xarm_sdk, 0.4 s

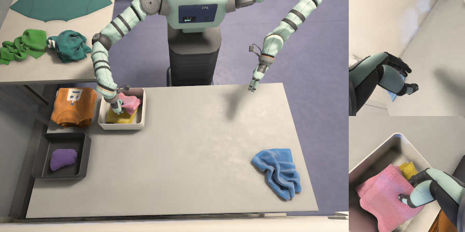R 528 -400 847, -57 5 -82, 82 -7 -57, 8, tips 15 32 103, 18 53 105, 3 53 106. L 506 232 943, 19 -8 -98, -89 41 -21, 28, tips 12 -19 104, 18 -60 105, 3 -60 105. Base. Camera 1045 -122 1797, -42 -1 -91, 3 100 -3
right.set_servo_cartesian([527.9, -399.8, 847.1, -145.4, -0.1, 85.1])
right.set_gripper_position(85)
right.move_thumb(14.6, 32.3, 102.9)
right.move_index(18.2, 53.1, 105.4)
right.move_middle(3.5, 52.8, 105.5)
left.set_servo_cartesian([505.8, 232.3, 942.6, -168.1, 0.1, -114.6])
left.set_gripper_position(291)
left.move_thumb(12.4, -19.4, 104.4)
left.move_index(18.0, -59.6, 105.0)
left.move_middle(3.3, -59.6, 105.1)
base.move(0.0, 0.0, 0.0)

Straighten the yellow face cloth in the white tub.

right.set_servo_cartesian([543.0, -400.4, 851.0, -148.7, 0.0, 86.3])
right.set_gripper_position(0)
right.move_thumb(14.3, 46.5, 97.2)
right.move_index(17.5, 40.8, 101.1)
right.move_middle(3.7, 45.7, 102.5)
left.set_servo_cartesian([505.8, 232.2, 942.6, -168.1, 0.1, -114.6])
left.set_gripper_position(293)
left.move_thumb(12.5, -19.2, 104.5)
left.move_index(18.0, -59.7, 105.0)
left.move_middle(3.3, -59.7, 105.1)
base.move(0.2, 0.0, 0.0)
